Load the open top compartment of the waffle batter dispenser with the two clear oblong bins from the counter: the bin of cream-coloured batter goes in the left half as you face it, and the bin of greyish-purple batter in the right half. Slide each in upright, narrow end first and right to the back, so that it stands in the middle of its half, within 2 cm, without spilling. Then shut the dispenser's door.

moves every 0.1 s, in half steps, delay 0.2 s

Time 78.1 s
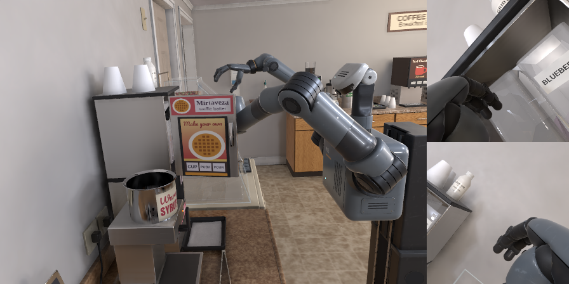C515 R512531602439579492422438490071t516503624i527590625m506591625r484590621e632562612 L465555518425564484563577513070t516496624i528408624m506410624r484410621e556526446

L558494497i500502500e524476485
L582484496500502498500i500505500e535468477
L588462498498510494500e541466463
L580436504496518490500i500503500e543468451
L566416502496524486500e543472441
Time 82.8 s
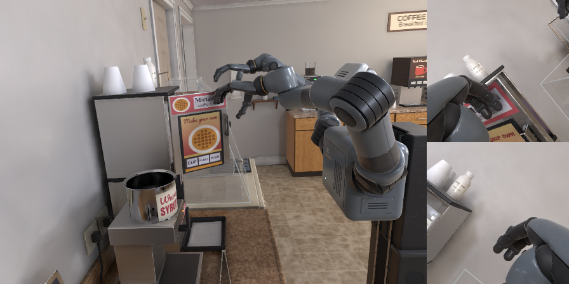C515 R512531602439579493422438491071t516503624i527590625m506591625r484590621e632562612 L512542520448580529570560460069t516496624i527410624m506410624r484410621e570523407

L455502555504486510500e470492575
L455502551504486510500e474498571
L455502545504488508500e478502565
L453502537504488506500e481506558
L453502531502490506500e481508554
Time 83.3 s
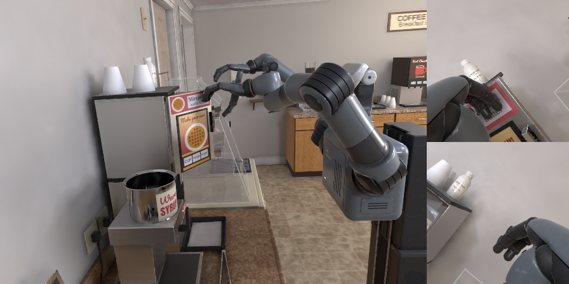C515 R512531602439579493422438491071t516503624i527590625m506591625r484590621e632562612 L500543536438575524569566472069t516496624i527410624m506410624r484410621e563521428

L455502527502490508500e483508548
L459500521502490508500e487510542
L464500519502492506500e489510538
L466502515502492504500
L470502511502492504500
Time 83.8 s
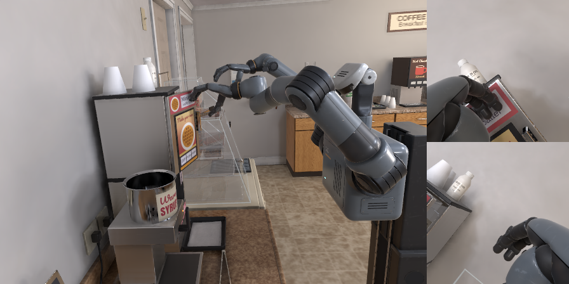C515 R512531602439579493422438491071t516503624i527590625m506591625r484590621e632562612 L487544544432571519568571480069t516496624i527410624m506410624r484410621e559523441

L472502509502494504500
L476500507502496506500
L480500506502496504500
L482500504500496502500
L490500502500496502500
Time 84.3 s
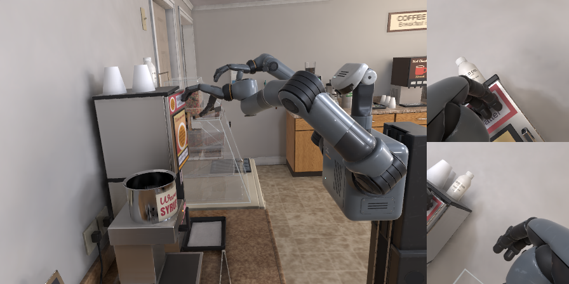C515 R512531602439579493422438491071t516503624i527590625m506591625r484590621e632562612 L479544547428568516566574485069t516496624i527410624m506410624r484410621e556526447

hold
L500500500
hold
L502500498
L514500498
L530498499e514486492
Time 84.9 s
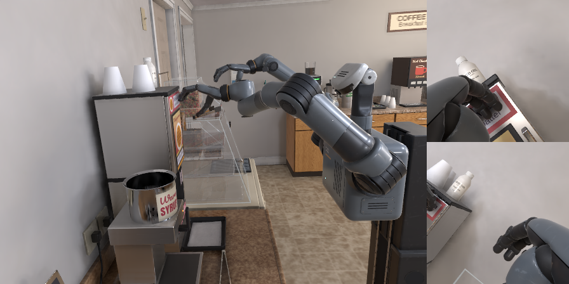C515 R512531602439579493422438491071t516503624i527590625m506591625r484590621e632562612 L477544548427567514566574487069t516496624i527410624m506410624r484410621e556527449

L552498497e520480490
L568498496e522478487
L580498496e524476485
L588500496e528476487
L580502494e526480489
